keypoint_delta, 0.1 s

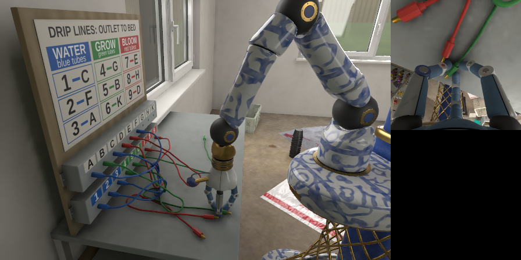R 75 514 588, 0 100 -1, 19 1 98, 17, tips 0 -18 147, 13 8 147, -14 9 147. Base. Camera 529, 0 40 92, 100 0 0

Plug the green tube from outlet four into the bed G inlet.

R500496500505501518499500486t500500499i497498500m500499500 B500500500
